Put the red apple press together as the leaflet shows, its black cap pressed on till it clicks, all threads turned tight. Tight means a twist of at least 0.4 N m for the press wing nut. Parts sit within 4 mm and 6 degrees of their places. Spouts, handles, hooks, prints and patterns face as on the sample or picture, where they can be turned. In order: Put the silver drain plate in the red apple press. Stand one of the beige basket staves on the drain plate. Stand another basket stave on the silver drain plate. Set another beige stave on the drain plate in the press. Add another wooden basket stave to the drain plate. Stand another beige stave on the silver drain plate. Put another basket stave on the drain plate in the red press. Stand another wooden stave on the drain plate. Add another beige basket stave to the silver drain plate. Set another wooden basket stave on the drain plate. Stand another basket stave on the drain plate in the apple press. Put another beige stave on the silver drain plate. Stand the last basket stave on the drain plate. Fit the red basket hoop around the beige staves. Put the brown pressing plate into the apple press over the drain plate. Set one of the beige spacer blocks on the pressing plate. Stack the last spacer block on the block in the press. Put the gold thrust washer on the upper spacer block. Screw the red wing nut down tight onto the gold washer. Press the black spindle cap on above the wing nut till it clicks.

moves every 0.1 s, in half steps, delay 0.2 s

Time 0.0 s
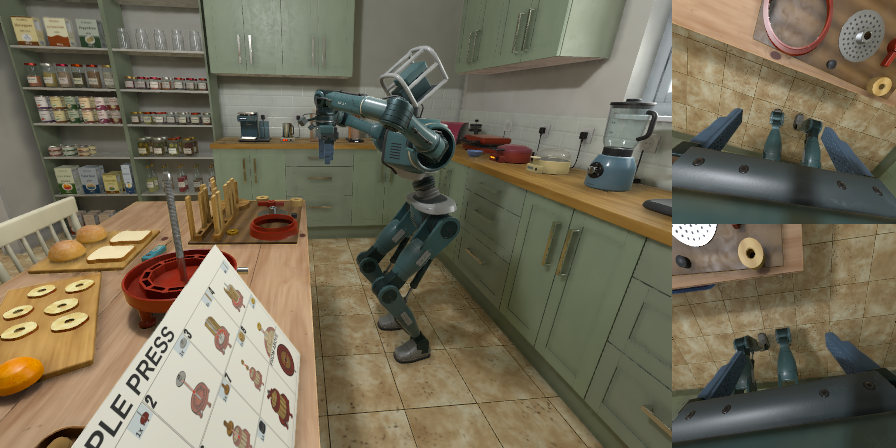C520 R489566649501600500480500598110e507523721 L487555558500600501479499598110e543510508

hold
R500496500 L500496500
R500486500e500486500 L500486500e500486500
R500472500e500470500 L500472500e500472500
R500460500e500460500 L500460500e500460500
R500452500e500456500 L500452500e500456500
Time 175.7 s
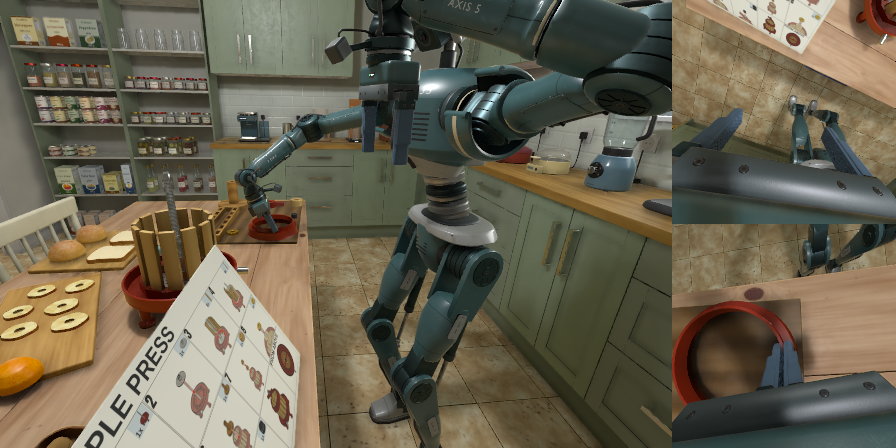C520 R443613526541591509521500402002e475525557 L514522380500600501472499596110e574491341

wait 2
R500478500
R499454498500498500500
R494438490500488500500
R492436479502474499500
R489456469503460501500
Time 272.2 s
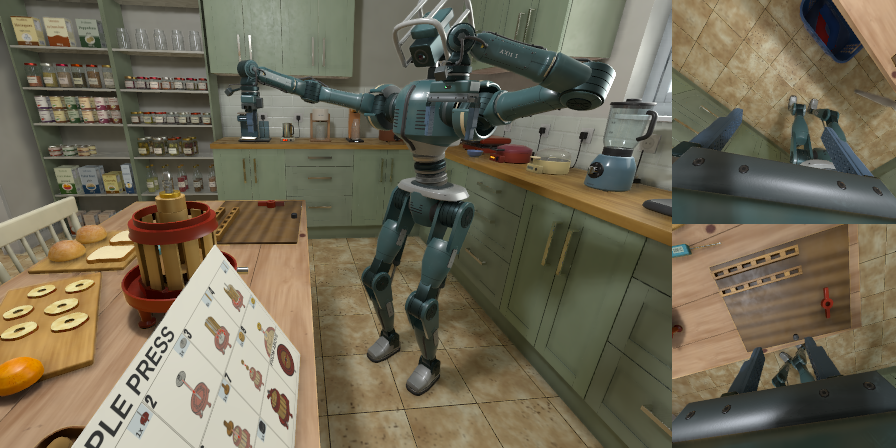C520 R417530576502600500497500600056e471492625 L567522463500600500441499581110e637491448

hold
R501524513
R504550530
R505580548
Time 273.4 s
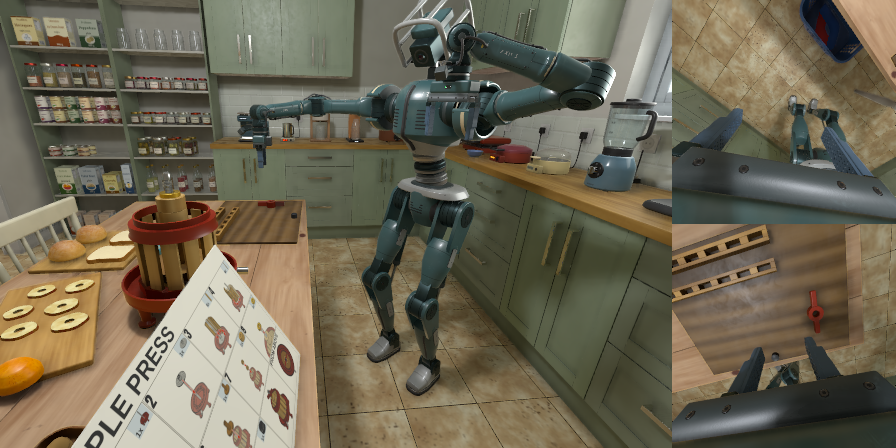C520 R420574603501600500498500600056e478510650 L568522464500600501441499581110e638491448

R507612568e511522515
R507602559e505520504
R506586545
R503560526
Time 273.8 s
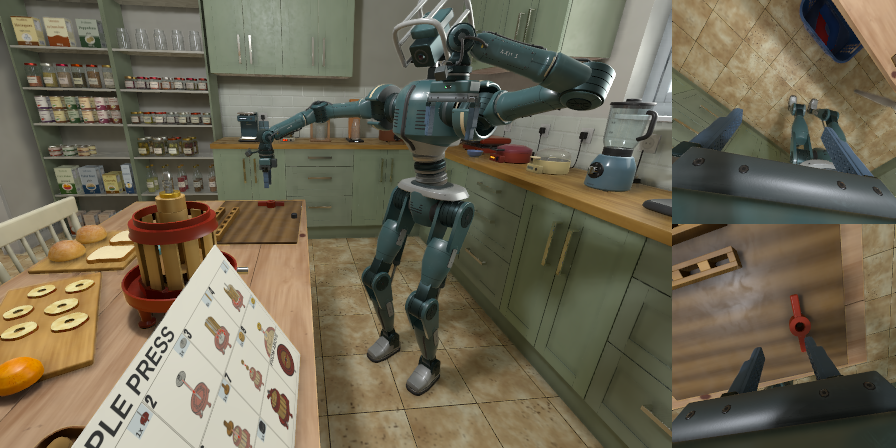C520 R421602619500600501499499600056e480515653 L568522464500600500441499581110e638491448

R501534513
R499514503
R500504500
hold
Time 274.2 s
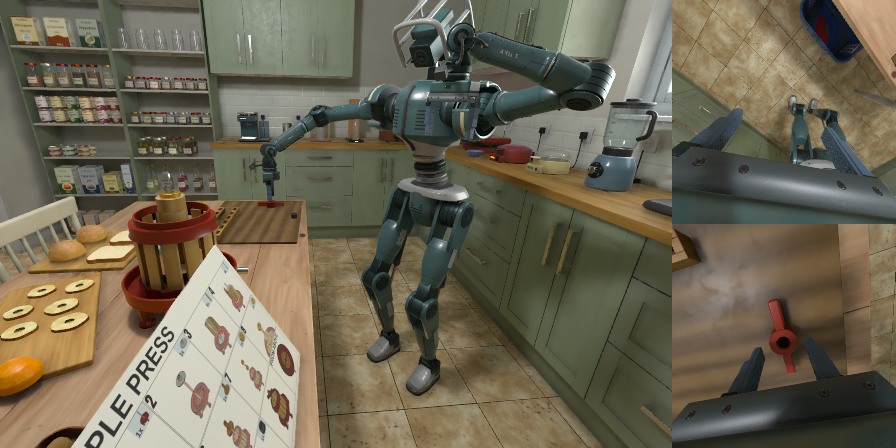C520 R422611623500600500499500600056e480519652 L568522464500600500441499581110e637491448

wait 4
R499500498
hold
hold
hold
R501518497
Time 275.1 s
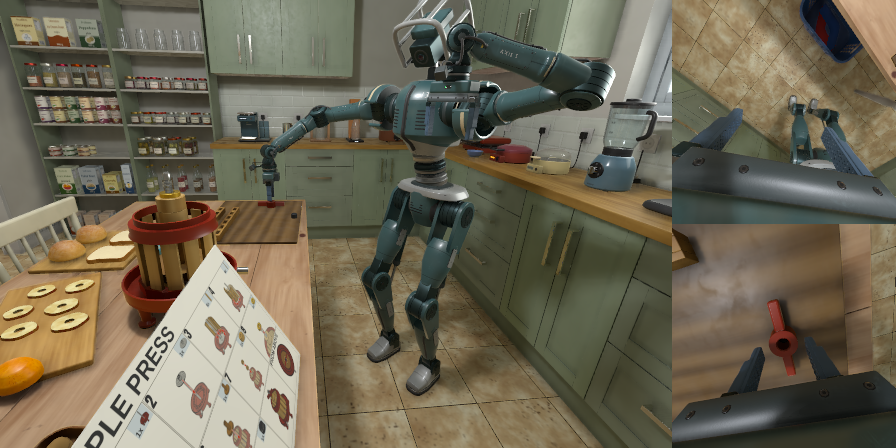C520 R422611622500600501499499600056e480519652 L568522464500600500441499581110e637491448

R501534497500498500500
R501540497
R500534500
R500522500
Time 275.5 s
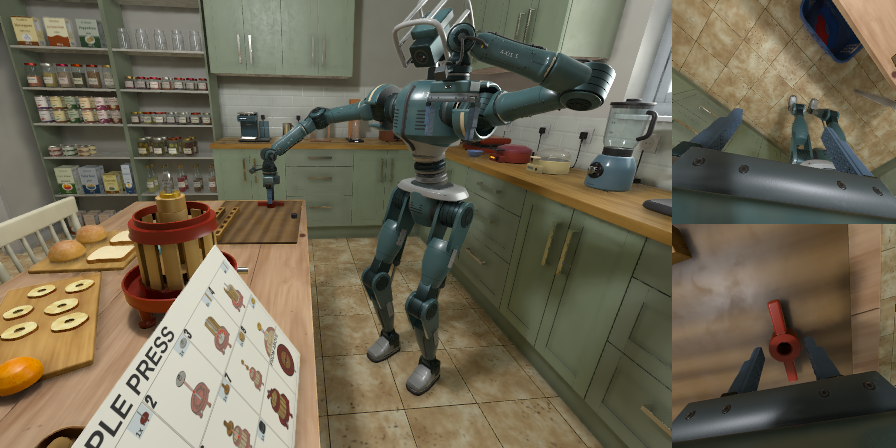C520 R422616622500600501498499600056e479521649 L568522464500600500441499581110e637491448

R500510500
R500504500
hold
hold
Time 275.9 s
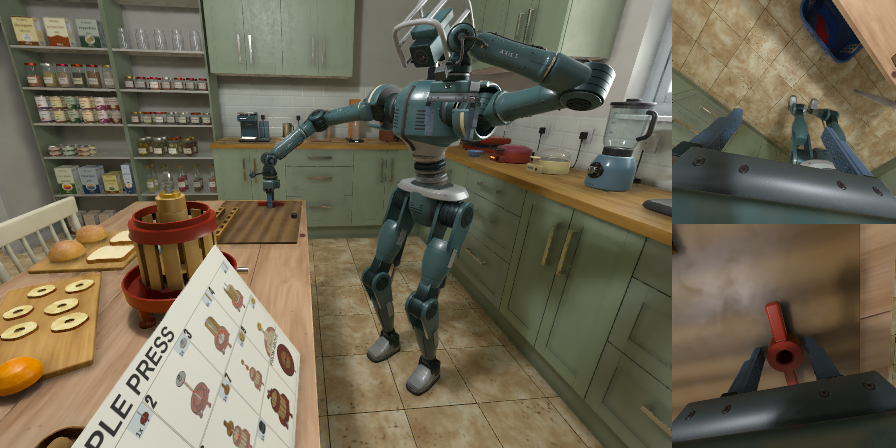C520 R422619622500600500498500600056e479523648 L568522464500600500441499581110e637491448

R500500500500500500460
R500500500500500500460
R500500500500500500460
R500500500500500500460
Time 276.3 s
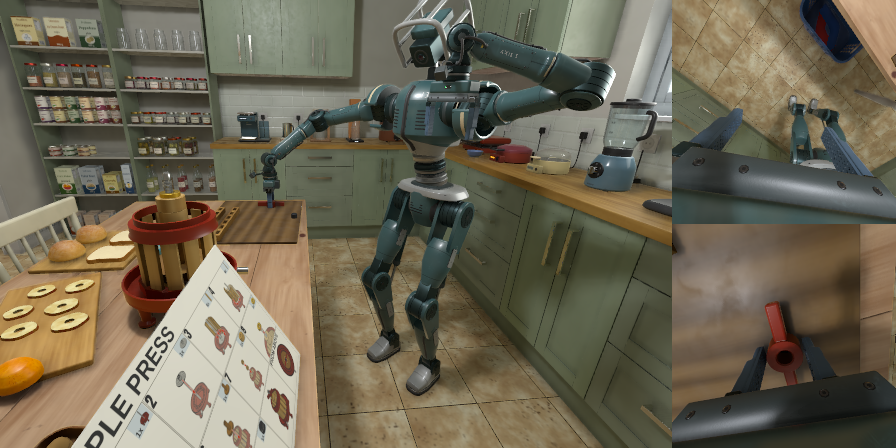C520 R422620622500600501498499600043e479523648 L568522464500600500441499581110e637491448

R500500500500500500490
R500500500500500500490
R500500500500500500490
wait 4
R500474500
R500444496500504500500
R496408481498514501500
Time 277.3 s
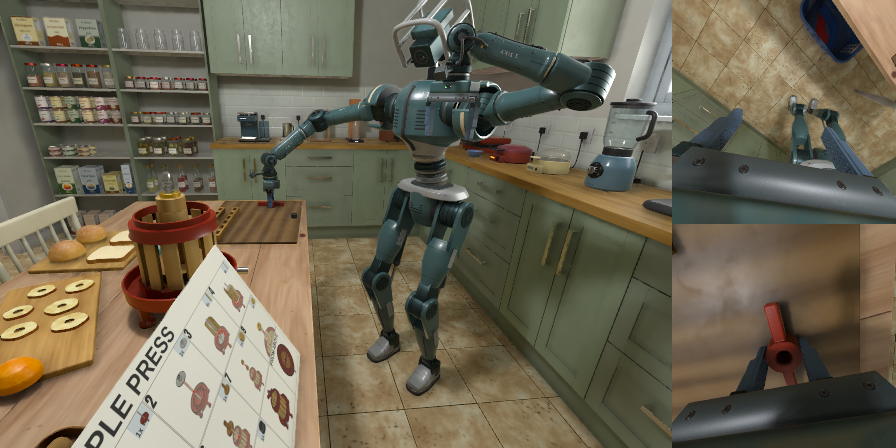C520 R422619622500600501498499600042e479522649 L568522464500600500441499581110e637491448

R496386465498526501500
R495378447500540500500
R493382437500550500500
R492384431500556500500e483466480
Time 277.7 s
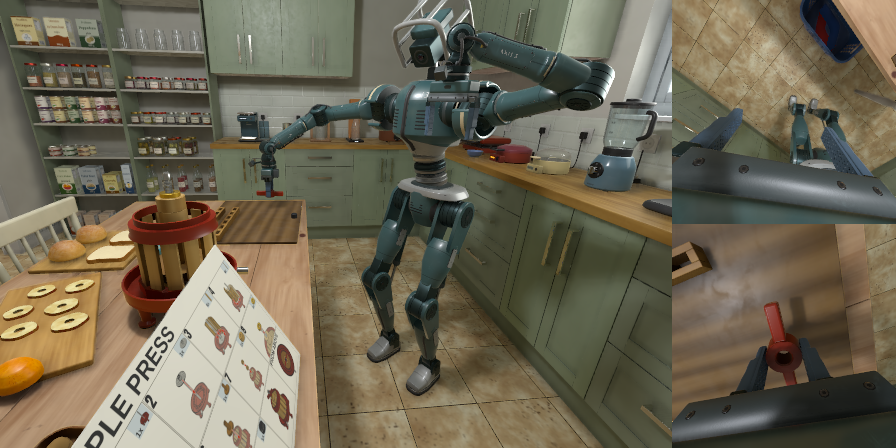C520 R421599617500600500512500599042e480514653 L568522464500600500441499581110e637491448

R494386430500558500500
R494388430498558501500
R493390432498558501500
R491390433498558501500
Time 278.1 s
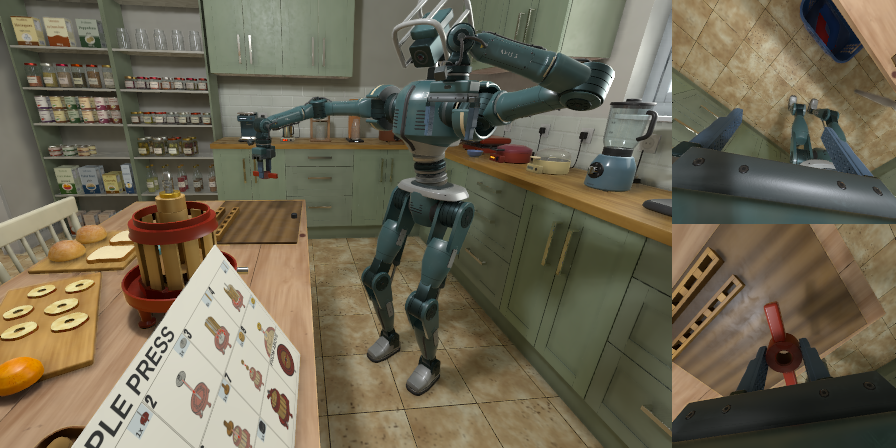C520 R420575602500600501551500586042e477508648 L567522464500600500441499581110e637491448

R493388432500558500500
R493388432500558500500
R493388432498556501500
R494400439499550503500e486452436
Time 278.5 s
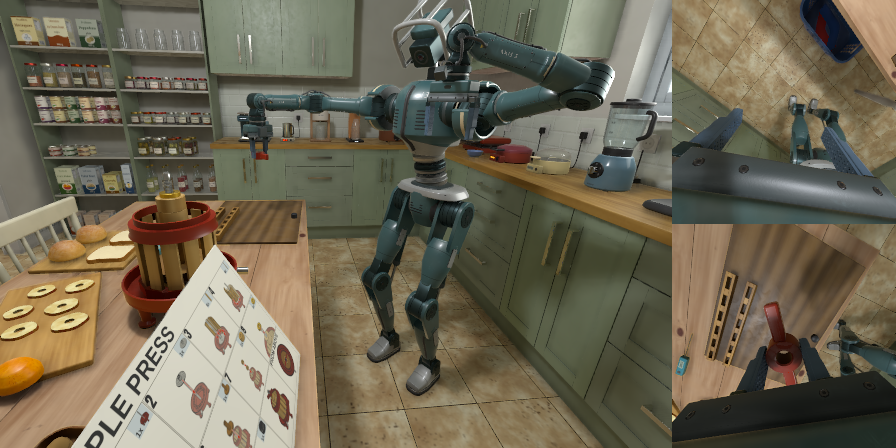C520 R418548586501600500585499552042e473501637 L567522464500600500441499581110e637491448

R496416449501542502500
R496440465500528500500
R498464480500516500500
R498484492
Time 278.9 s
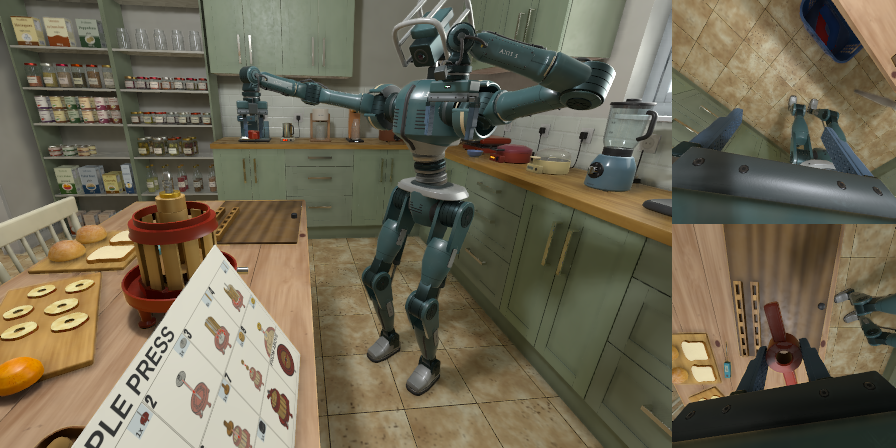C520 R418531576500600500597500525042e471492625 L567522464500600500441499581110e638491448

hold
hold
R502498499
B501500501
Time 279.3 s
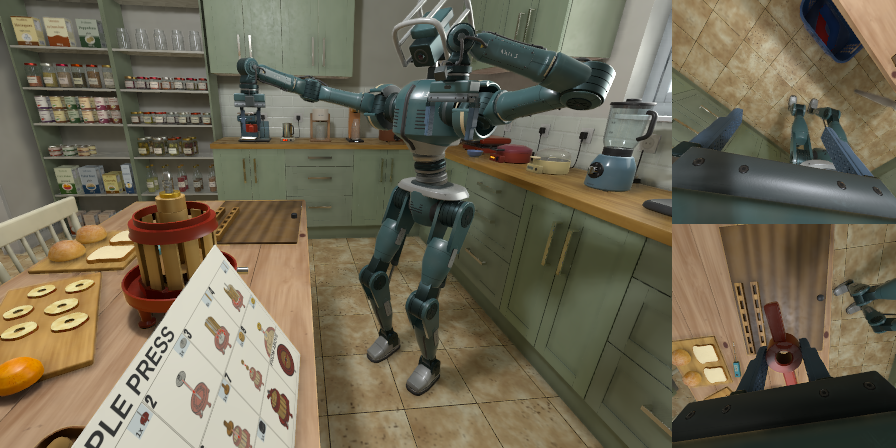C520 R417529574500600500598500521042e471491624 L567522464500600500441499581110e638491448

B507501507
B517503518
R500500496500500500500 B530505531
R499500494 B541507543
B550509553
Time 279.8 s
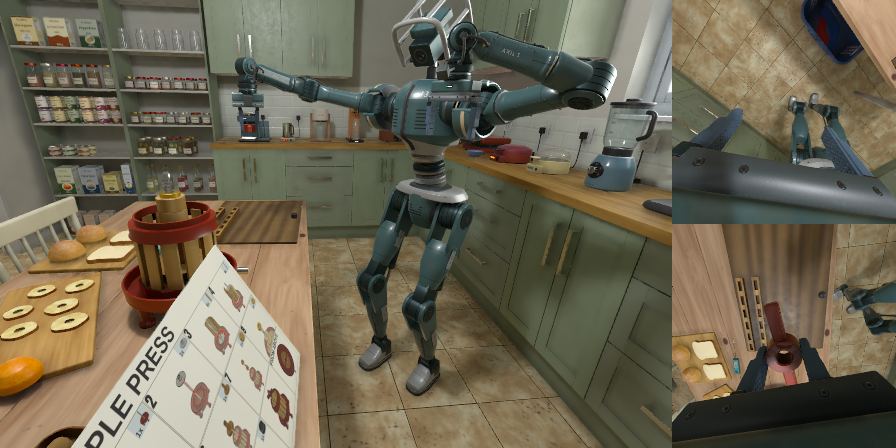C520 R414528565500600500597500525042e464491613 L568522460499600500438500579110e639491446

B557510561
B562512567
B564513569
B563513568
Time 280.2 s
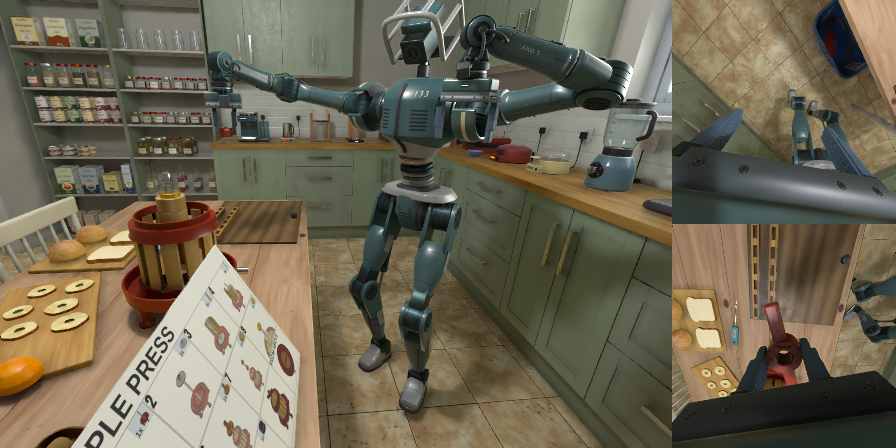C520 R403529519500600500592500540042e442491572 L572522441499600500426499567110e645491438

B560512565
B555510560
B547508551
B538507541
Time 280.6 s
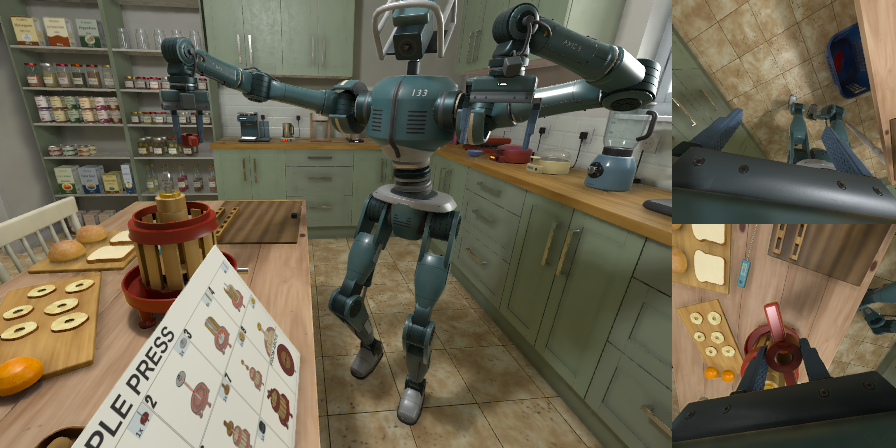C520 R400529461500600500582500558042e428491523 L581522419499600500414499551110e653491431

B527505530
B515503516
hold
hold
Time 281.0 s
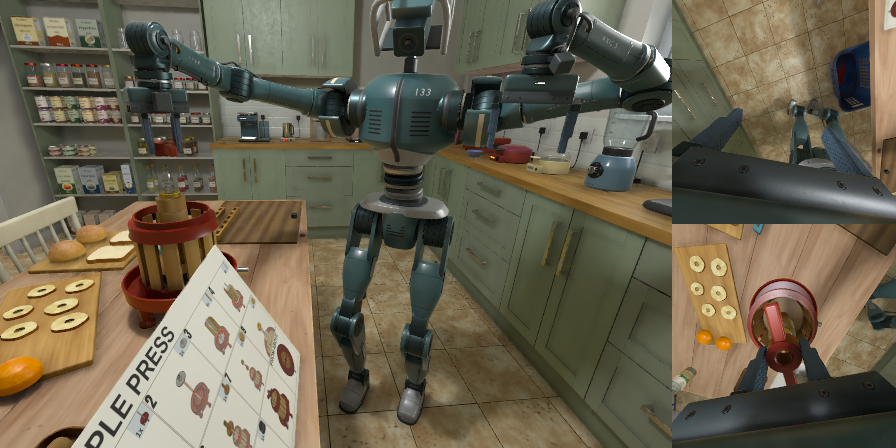C520 R403529429500600501575500567042e425491499 L588523407499600501409499541110e657491429

hold
hold
hold
hold
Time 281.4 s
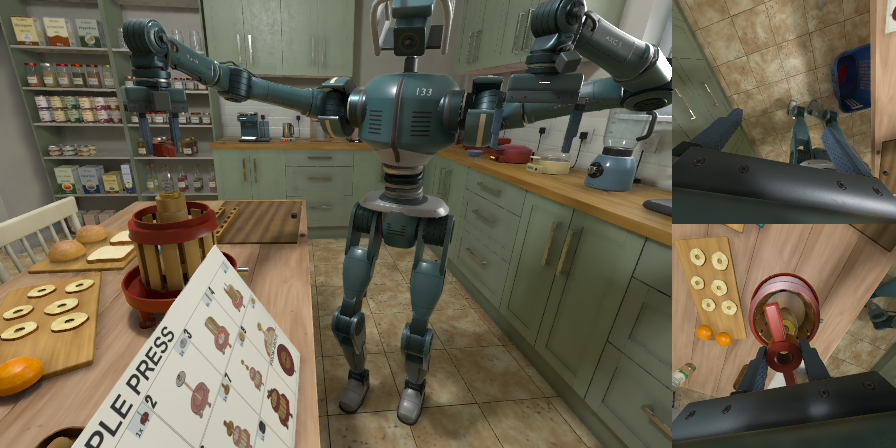C520 R403529430500600500575500567042e425491499 L588522408499600500409499541110e657491429

hold
R502508499
R501516497
R501514497
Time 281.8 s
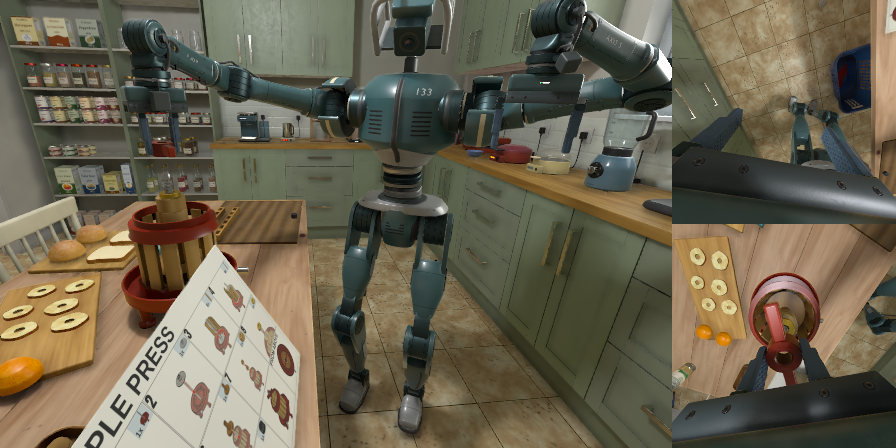C520 R403530429500600500574500567042e425492499 L588522408499600500409499541110e657491429

hold
hold
R500496500
hold
hold
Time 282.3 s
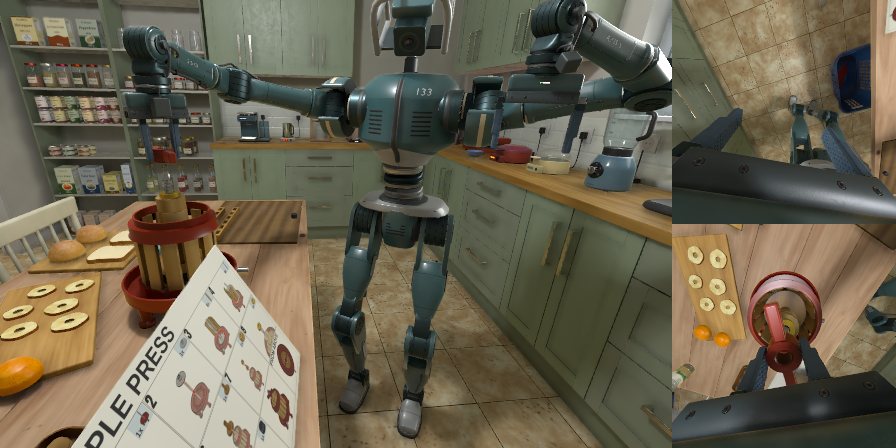C520 R403532429500600500575500567042e425493499 L588522408499600500409499541110e657491429

hold
hold
hold
R502496503
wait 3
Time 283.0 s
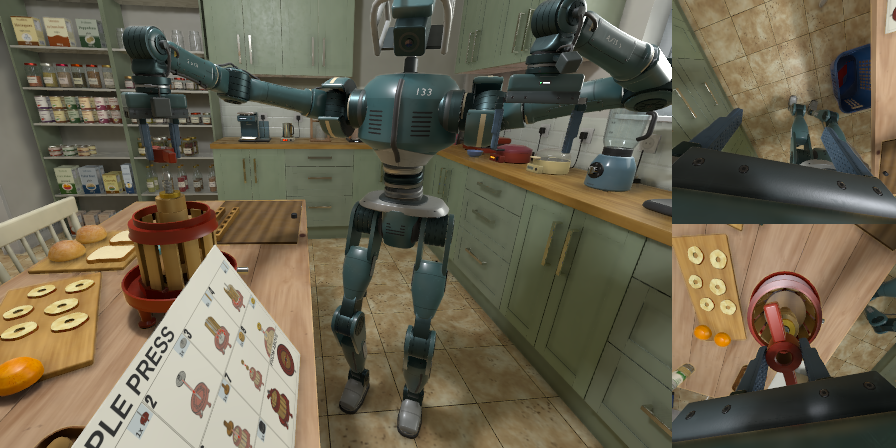C520 R403532429500600500575500567042e425493499 L588522408499600500409499541110e657491429

R500510500
R501522502499500498500
R499528503
R499522503
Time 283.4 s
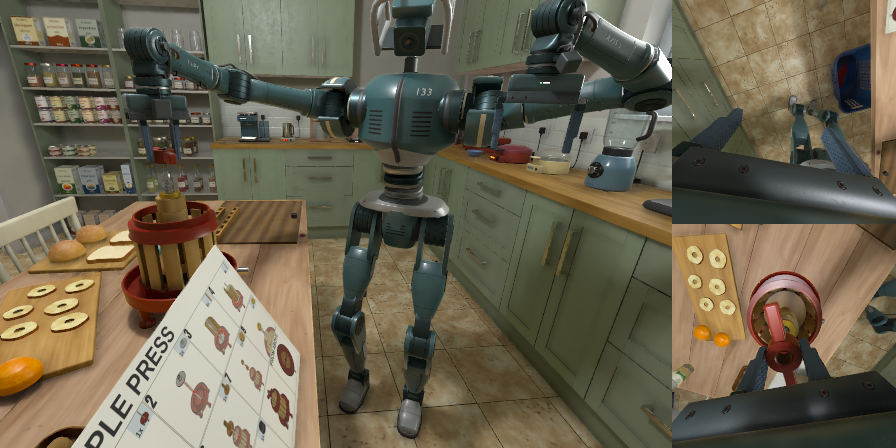C520 R403534429500600500575500567042e424494500 L588522408499600500409499541110e657491429

R501518502
R503518501
R502522499
R501530502
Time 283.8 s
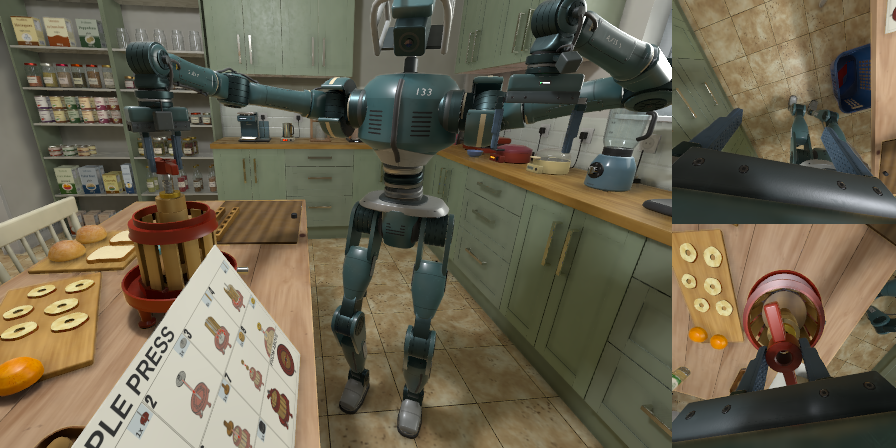C520 R403539429500600499575500567042e423496501 L588522408499600500409499541110e657491429

R502530503
R502520503
R502512503
R502508503
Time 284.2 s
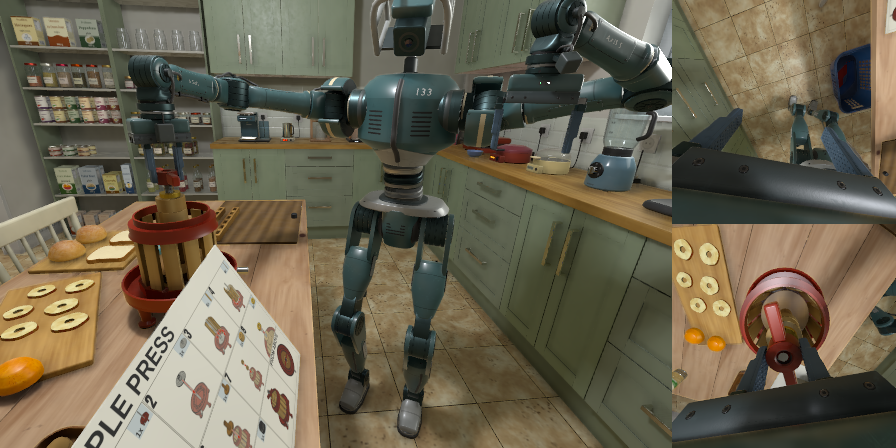C520 R403545429500600499575500567042e423498501 L588522408499600500409499541110e657491429

hold
hold
hold
R502502503502520499500
R502502503500546500500
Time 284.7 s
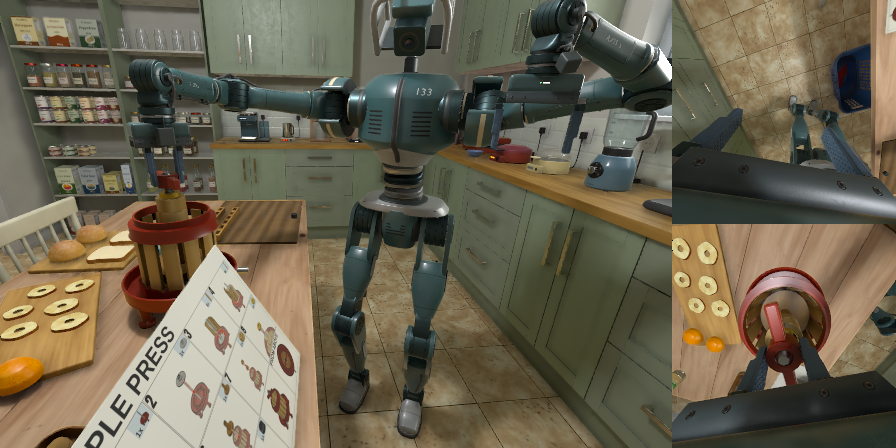C520 R403546429501600499575500567042e423499501 L588522408499600500409499541110e657491429

R503500505498572501500
R503500505498592501500
R503500505498602501500
R503500505498600501500
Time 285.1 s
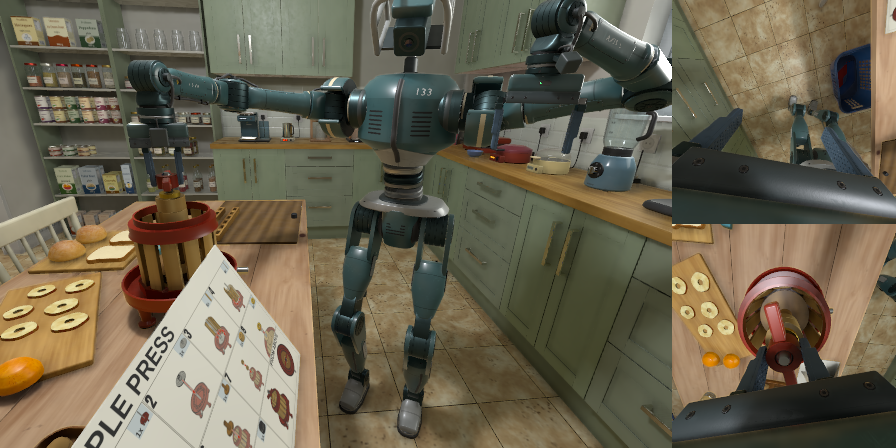C520 R403546429501600500599499514042e423499501 L588522408499600500409499541110e657491429

R503500505498582501500e498496508
R503500505498560501500
R503500505498534501500
hold
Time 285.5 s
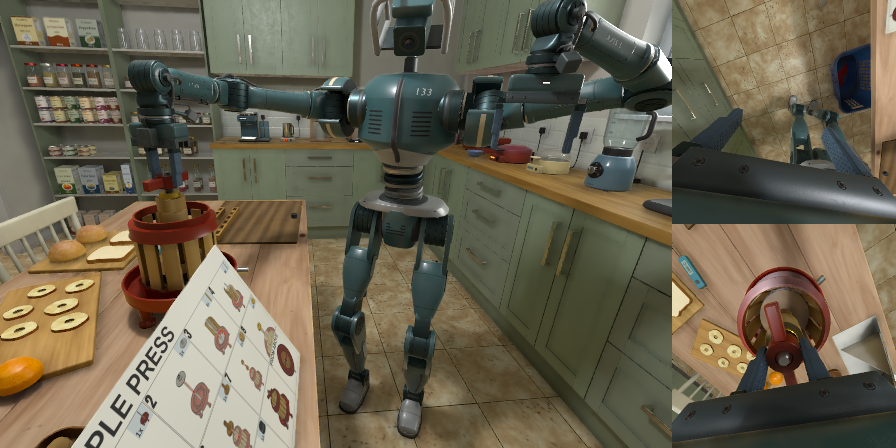C520 R403546429501600500593499464042e423498501 L588522408499600500409499541110e657491429

hold
R505500504498502501540
R508498502498502501540
R507498500498500501540
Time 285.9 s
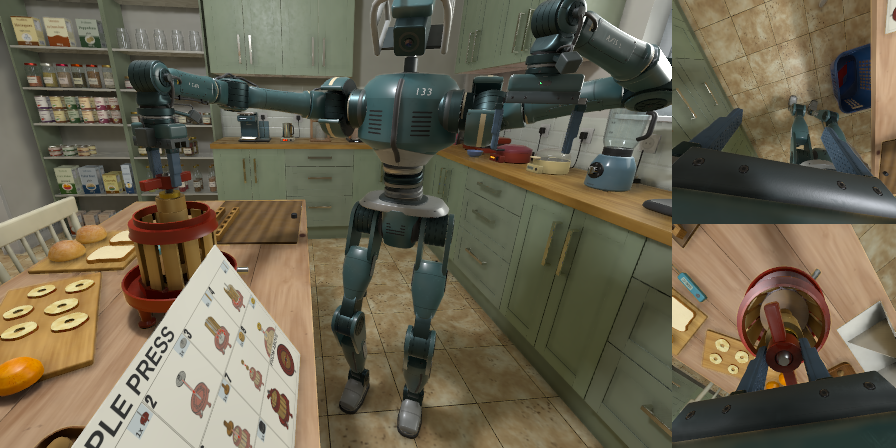C520 R403546429501600500591499459047e423498501 L588522408499600500409499541110e657491429

R505500497498500501540
R504500495500500500540
R505500497500500500533
R507500496
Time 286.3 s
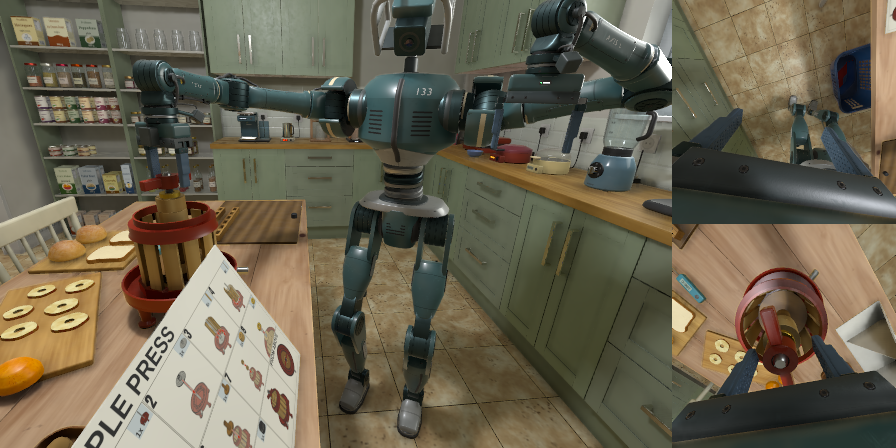C520 R405546429500600499591499459083e423498502 L588522408499600500409499541110e657491429

R507500500
R515500514
R526500529500498500500
R549502536
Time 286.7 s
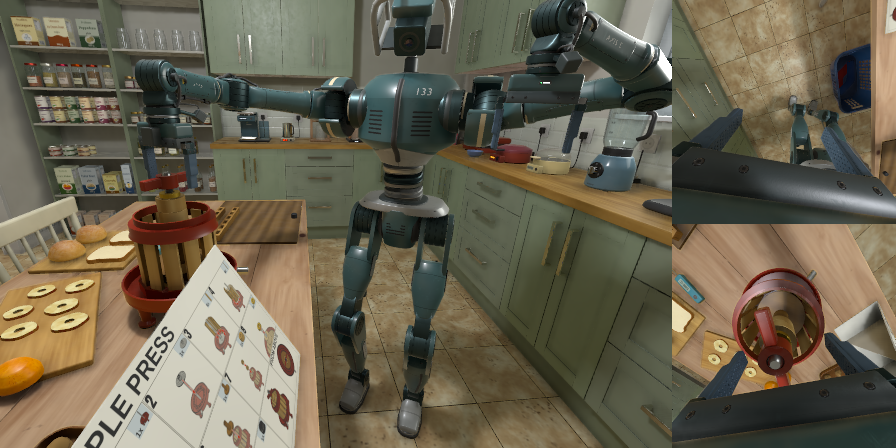C520 R407546429500600499591499459107e422498503 L588522408499600500409499541110e657491429

R571502530500496500500
R581500504
R577500473501496497500
R561500446501496497500e516488444
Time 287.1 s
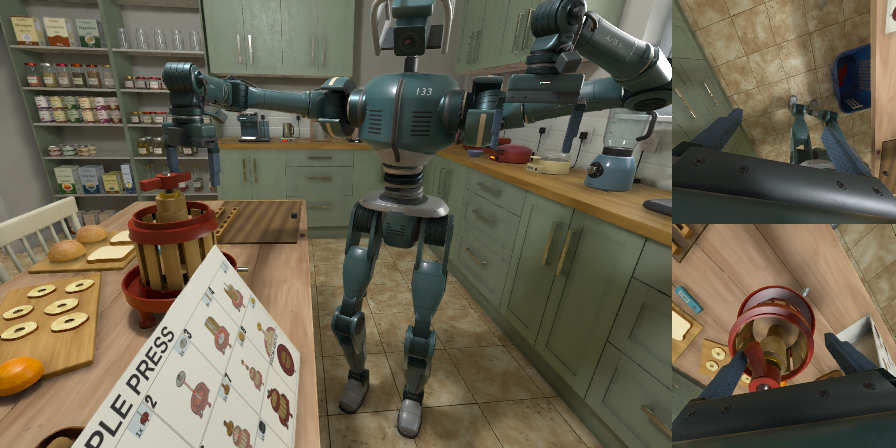C520 R420546435499600499592500461108e421499510 L588522408499600500409499541110e657491429

R536502428500496500500
R502500420500496500500
R471500427500496500500
R443500446500496500500
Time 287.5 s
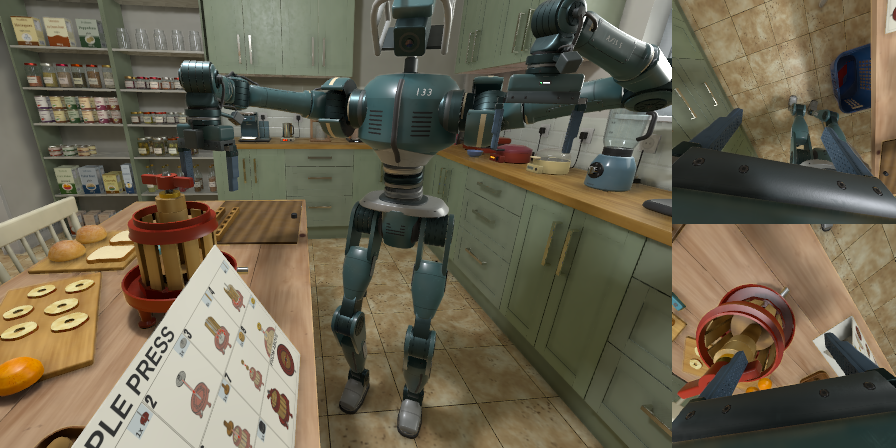C520 R428546421500600500593500464108e425497496 L588522408499600500409499541110e657491429

R426502469500496500500
R420502503498496501500
R424500533499496503500
R441500562499496503500
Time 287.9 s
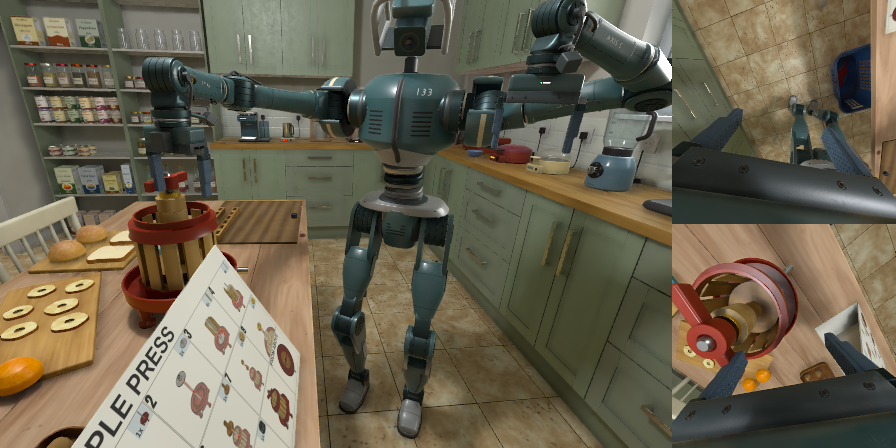C520 R414547413501600499594499467107e430498487 L588522408499600500409499541110e657491429

R468500576500496500500
R502500582500496500500
R534500578500496500500
R561502557500496500500
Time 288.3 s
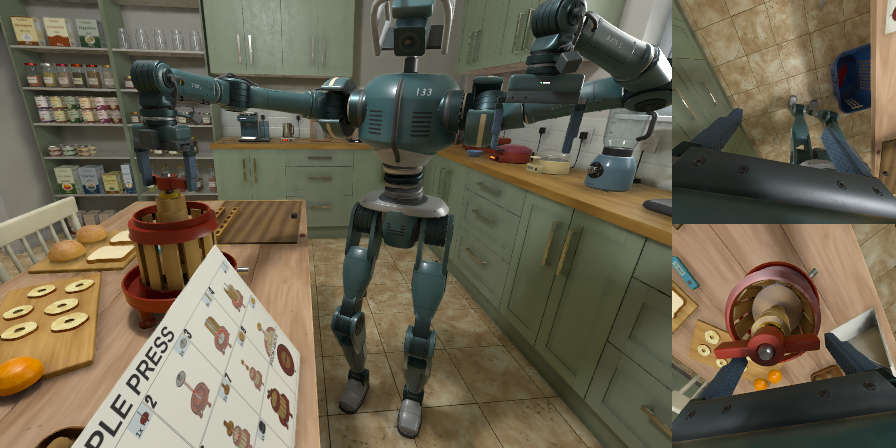C520 R408547430500600499595500470107e423499502 L588522408499600500409499541110e657491429

R579502532
R582502498501496497500
R574502468501496497500
R555502440502496499500e517488442
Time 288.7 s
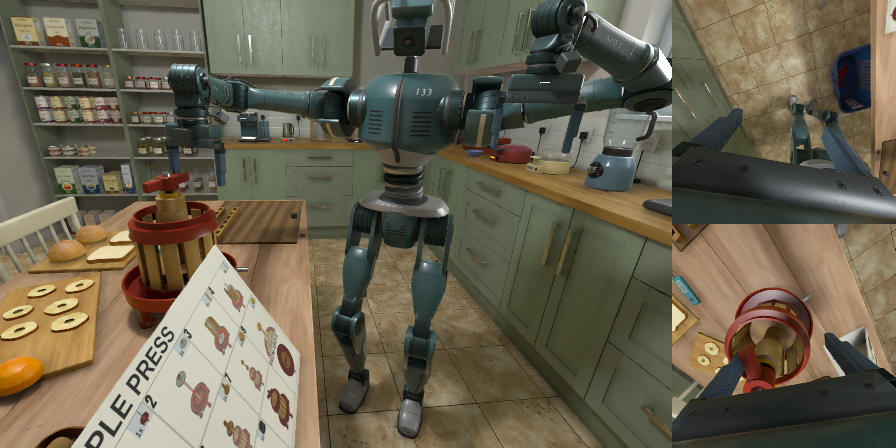C520 R421547436500600499596500472108e420499511 L588522408499600500409499541110e657491429

R530500425500496500500
R494500422500496500500
R465500428500496500500
R437500449500496500500
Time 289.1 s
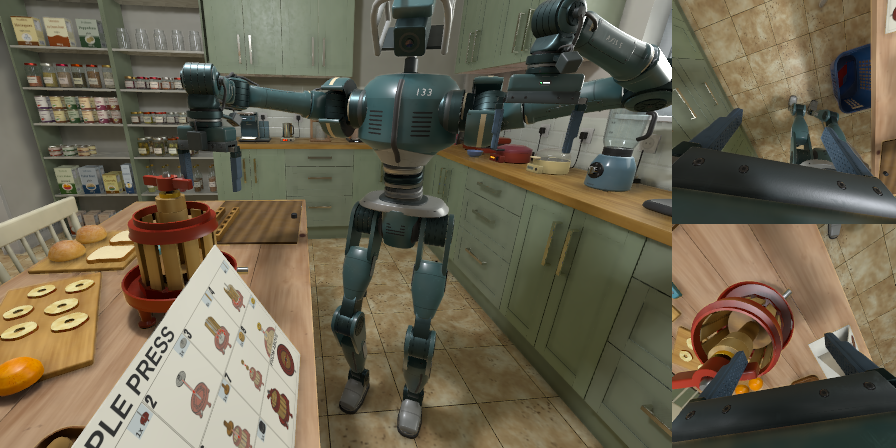C520 R427547420500600500597500475107e425498497 L588522408499600500409499541110e657491429

R423502475498496501500
R418502511498496501500
R426500541499496503500
R448500565501496502500
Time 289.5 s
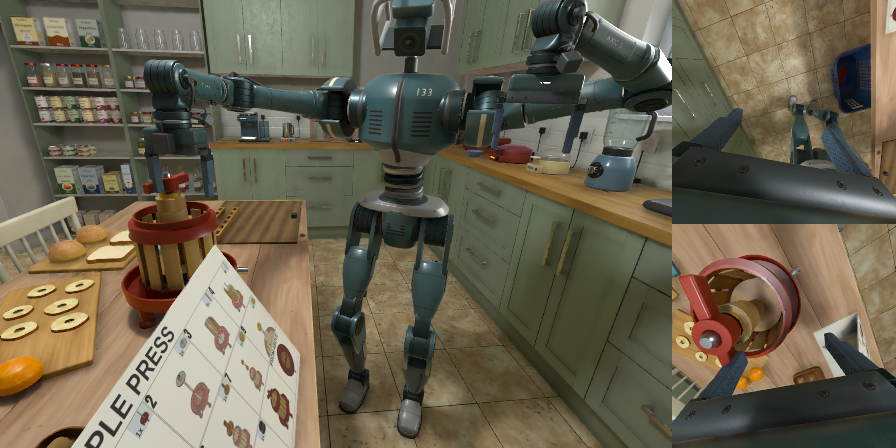C520 R414547416501600499598499478107e428498490 L588522408499600500409499541110e657491429

R476500581500496500500
R511500582500496500500
R541500574500496500500
R566502549
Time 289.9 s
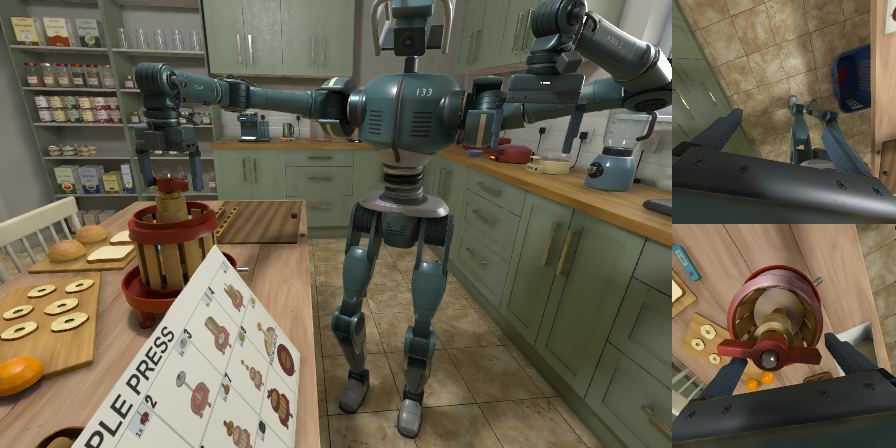C520 R408547431500600499598500481107e422499505 L588522408499600500409499541110e657491429

R580502525501498497500
R581502492501496497500
R571502463e509490460
R549502437500496500500
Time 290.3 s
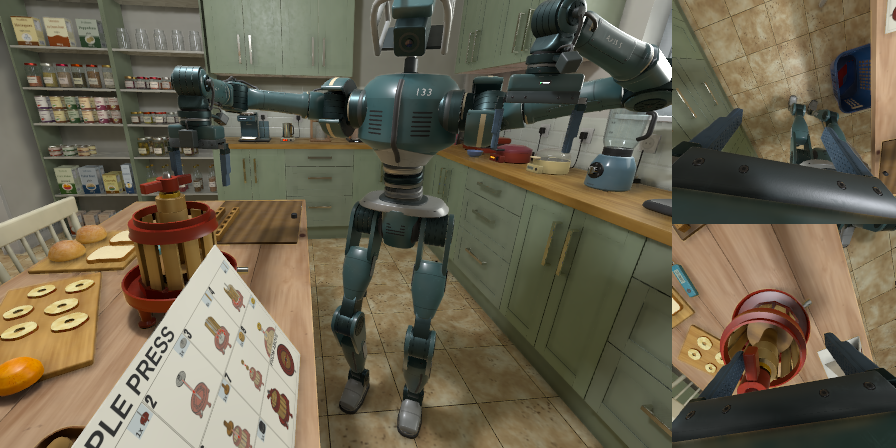C520 R423548437500600499599500484108e420500512 L588522408499600500409499541110e657491429

R520500423500496500500
R488500424500494500500
R460500431
R434500455500496500500
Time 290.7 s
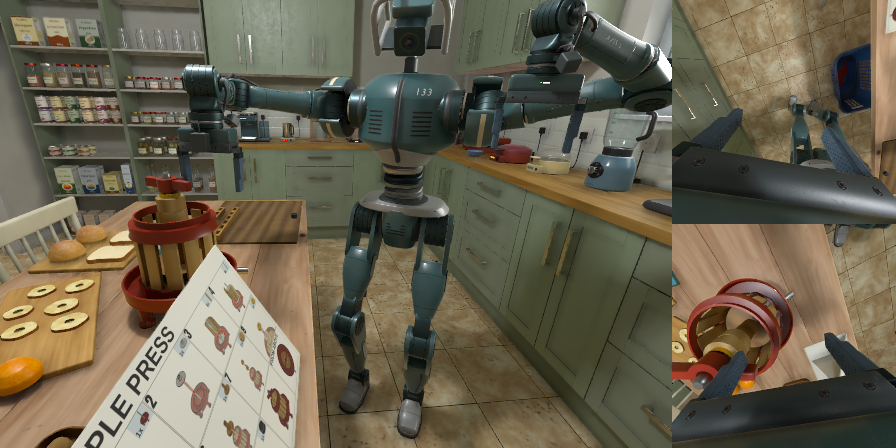C520 R428548422500600500599500487107e424498498 L588522408499600500409499541110e657491429

R420500482500496500500
R420502517498496501500
R430502546499496503500
R454502571499496503500
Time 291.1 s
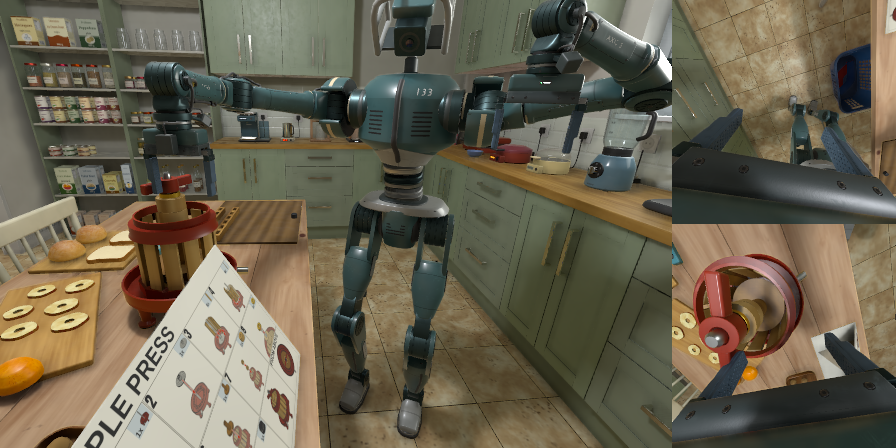C520 R413548418501600500599499490107e427499492 L588522408499600500409499541110e657491429

R481500583500496500500
R515500581500496500500
R548500569500496500500
R570500545
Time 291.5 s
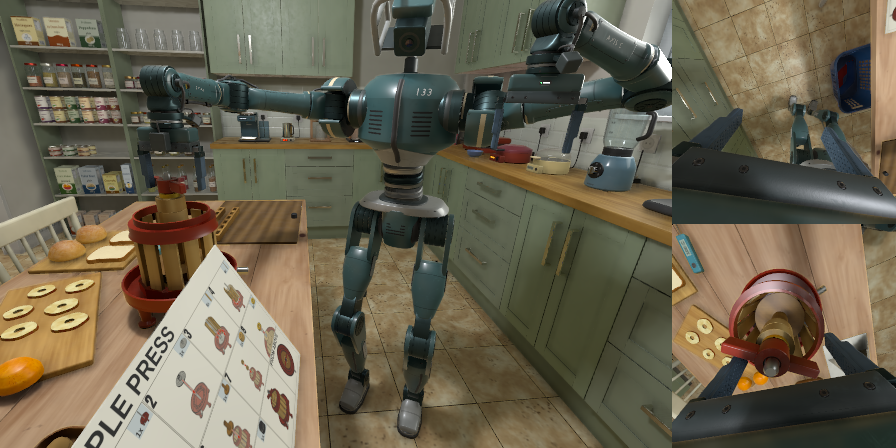C520 R408548434500600499600500493107e421500508 L588522408499600500409499541110e657491429

R580500518501496497500e497494523
R579502484
R567502456502496499500
R544502433500496500500
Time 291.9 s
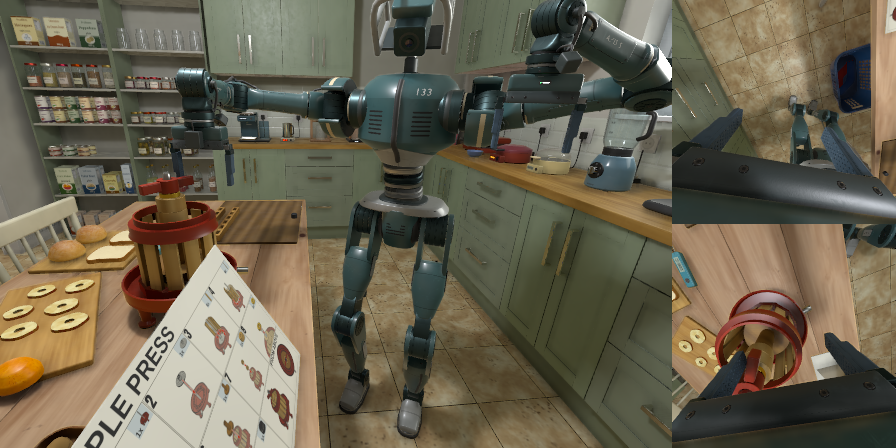C520 R423548438500600499600500495108e420499514 L588522408499600500409499541110e657491429

R515500422500496500500
R481500423500496500500
R453502435500496500500
R429502463500496500500
